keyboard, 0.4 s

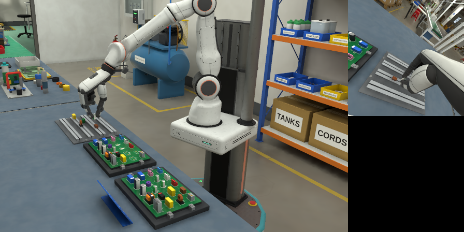R -336 533 1449, 1 100 0, -89 1 -46, 0, tips 21 50 176, 23 77 178, 9 62 94, -14 58 84, -30 58 75. Base. Camera 605, 1 35 94, 100 -3 0

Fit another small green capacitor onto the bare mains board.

> d46 r5 s72 middle 0 2 -4 ring 0 2 -4 little -1 1 -2
